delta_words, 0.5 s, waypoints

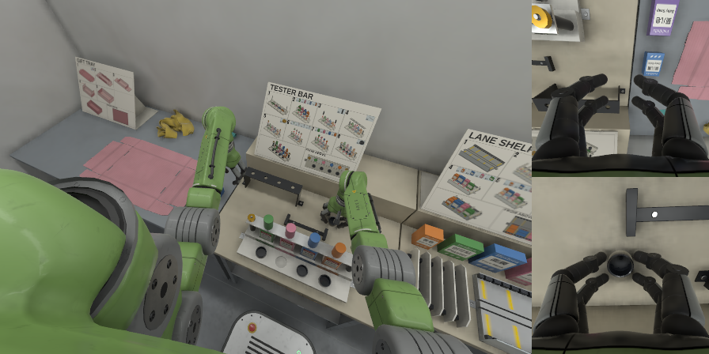R 275 827 409, 0 100 -1, -91 0 41, 37, tips 18 -26 147, 18 26 147, -18 26 147, -18 -26 147. L -131 654 500, 0 100 0, -92 0 39, 36, tips 19 26 146, 18 -26 146, -18 -26 146, -18 26 147. Base. Camera 849, 0 80 60, 100 0 0

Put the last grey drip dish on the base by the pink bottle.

R left 1 down 3 tipaway 0 close 1t500500500i500500500m500500500r500500500 L right 0 open 1t500500500i500499500m500499501r500500500 B500500500
